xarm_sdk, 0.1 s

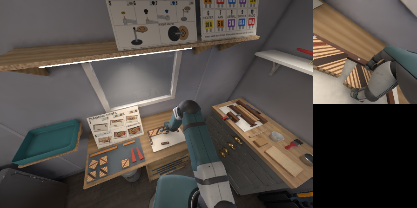R 571 216 45, -7 4 -100, 96 29 -5, 33, tips 15 13 124, 15 78 125, 6 44 63. Base. Camera 20 190 943, 69 15 -70, 21 -98 0
arm.set_servo_cartesian([570.6, 216.4, 44.7, -176.9, -3.1, 106.5])
arm.set_gripper_position(295)
arm.move_thumb(15.2, 12.8, 124.3)
arm.move_index(15.2, 77.8, 125.2)
arm.move_middle(6.3, 44.4, 62.9)
base.move(0.0, 0.0, 0.0)

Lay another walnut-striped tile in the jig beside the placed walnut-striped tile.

arm.set_servo_cartesian([568.2, 218.9, 40.5, -176.9, 0.5, 113.0])
arm.set_gripper_position(162)
arm.move_thumb(16.1, 25.1, 122.6)
arm.move_index(16.3, 65.3, 123.4)
arm.move_middle(6.3, 44.5, 62.9)
